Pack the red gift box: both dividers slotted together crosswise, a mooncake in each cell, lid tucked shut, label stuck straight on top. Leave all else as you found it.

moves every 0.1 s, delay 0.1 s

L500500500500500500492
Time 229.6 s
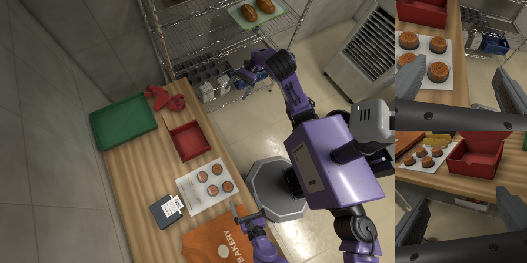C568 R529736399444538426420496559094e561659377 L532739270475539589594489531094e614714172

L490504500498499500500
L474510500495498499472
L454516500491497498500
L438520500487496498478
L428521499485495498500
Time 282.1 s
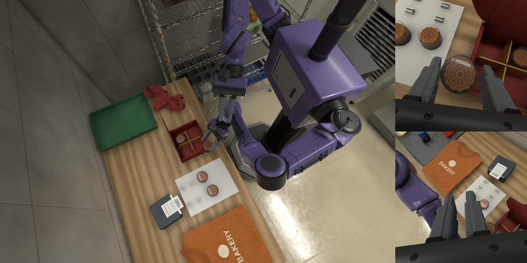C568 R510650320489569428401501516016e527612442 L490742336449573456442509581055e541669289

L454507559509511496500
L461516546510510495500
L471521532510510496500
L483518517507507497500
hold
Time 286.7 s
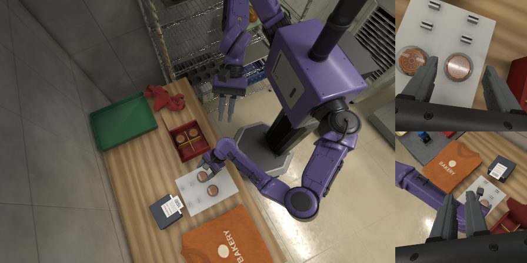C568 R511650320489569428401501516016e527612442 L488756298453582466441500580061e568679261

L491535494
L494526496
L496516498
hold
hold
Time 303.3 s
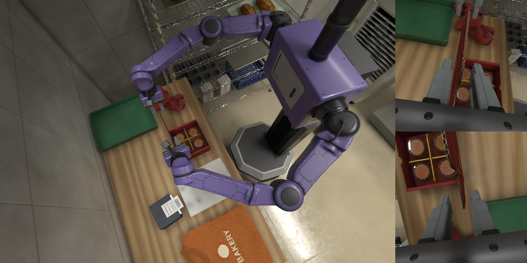C568 R438724361515594469411500455028e498664427 L456711326464557574590500544028e558685270

R505525492
R503515495 L500501502
R501507497
hold
hold
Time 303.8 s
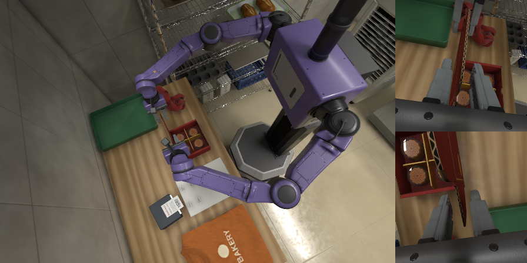C568 R440731359515594469411500455028e498668425 L455713328464557573590500545028e557685271

R500500500500500500480 L500499500500500500480
hold
hold
hold
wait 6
R501499500 L503499501497500507500
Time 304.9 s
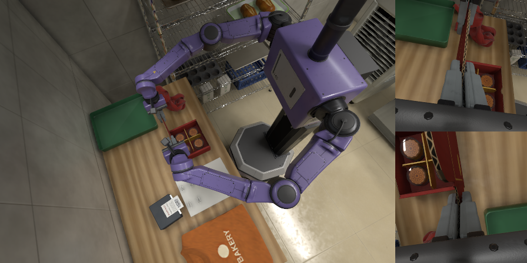C568 R439731359515594469411500455007e498668425 L455712328464557573590500545007e557685271

R502499501500500501500 L506500502493500515500
L510501503489500524500
R503500501499500502500 L512502505486500531500
R502500501499500502500 L513504506484500535500e533513479
R502500501499500502500 L513505506483500537500e532513482
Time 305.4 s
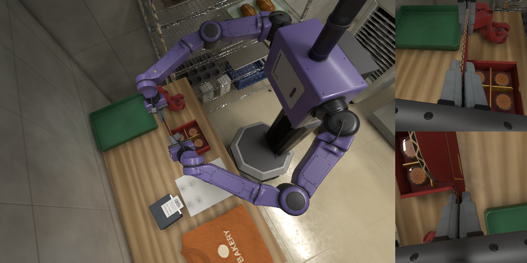C568 R440731359514594469411498455006e498667428 L458713329446554565584534542008e566688264

R501500500499500502500 L512507505482500537500e530513485
R501500500499500502500 L511509505482500537500
R501501500499500502500 L510511505482500537500
R502500501499500502500 L510512505483501538500
R502500501499500502500 L510513505483501537500
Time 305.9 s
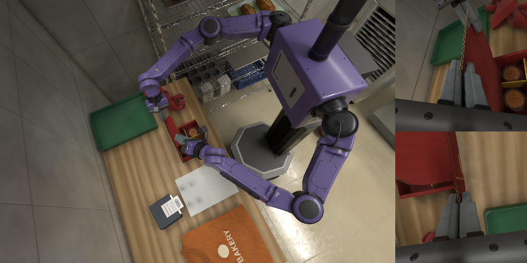C568 R441731360511594467411495455006e497665432 L463715331422534552553580527008e578694260

R502500501499500502500 L508513505483501537500
R502501500499500502500 L506514504483500537500
R501501501499500502500 L505515503482500537500
R501501501499500502500 L503515502482499538500
R502501501499500502500 L502516501483499537500
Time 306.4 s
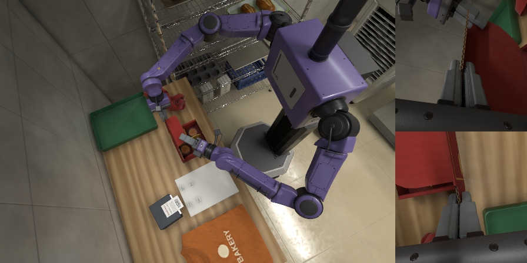C568 R442731360508594466411491455006e497664436 L466719333413503549505600503008e588715268

L500515500485499533500
R501501501499500501500 L500513499487499527500e509530529
L499510499492499517500e504517519
L499506499497499507500e501506507
R499500500 L498499499505499489500e498491490
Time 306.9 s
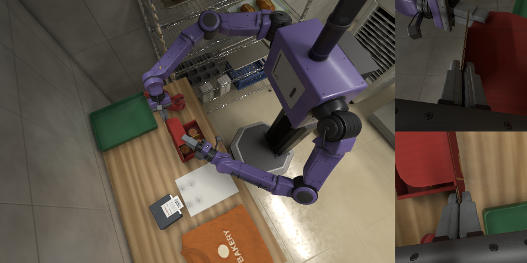C568 R442731360507593465411489455006e497664438 L466723333415482549472595487007e592727278

R498500499501500498500 L497494499512500473500
L496489498518500460500
R498500498502500497500 L496488498520500456500
L497490498518500460500
L498493498514500468511
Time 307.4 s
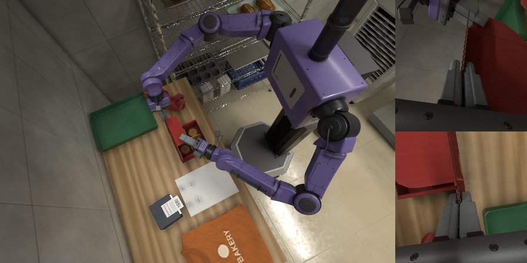C568 R442731360509594466411493455006e497665435 L465718333414513549521597511007e586711265

L499496498508500480500
hold
L500499499501500496500
hold
hold
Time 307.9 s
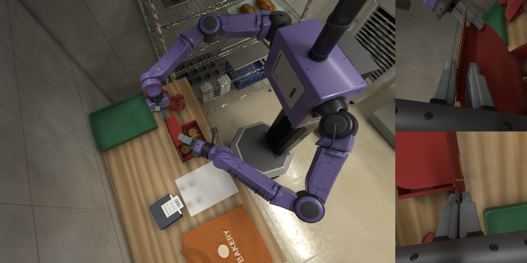C568 R442731360509594467411493455006e497665434 L464717332416521550534593517018e582701261

hold
hold
hold
hold
L500501500
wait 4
L510495492502500496500
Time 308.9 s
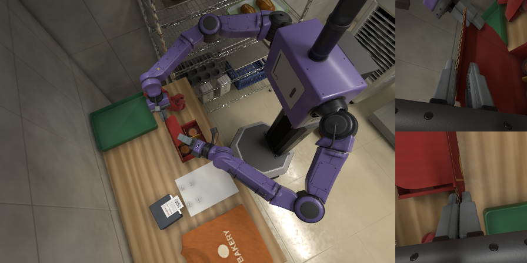C568 R442731360509594467411493455006e497665434 L464718332416521550533593517019e582701261

L519490484503499492500
L525487477504498487500
R500500500 L525488476503496481503
L515492476501492473500
L504495476498489465503e488468496
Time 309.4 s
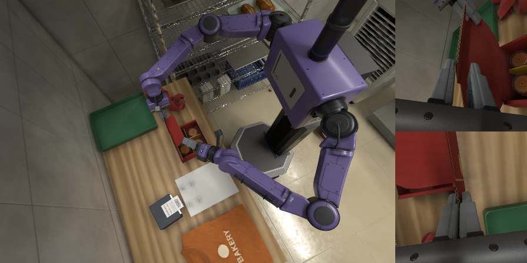C568 R442731360509594467411493455006e497665434 L473714323420539546553581523024e588689255

L493499476496487459500e470473505
L487501476495487456503
L485503476495487455500
L486505478496488455500
L490507483497488459500
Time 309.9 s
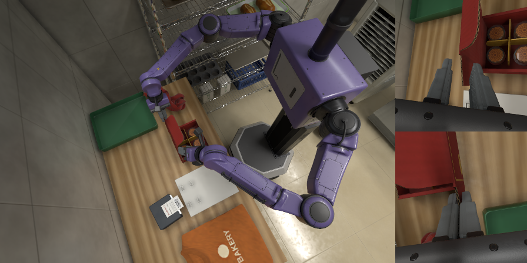C568 R441731360509594467411493455006e497665434 L468715314447578533584544532027e572678259

L494509488499488463500
L498509494499490471500
L500507497500492478500
L501505499500495487500
hold
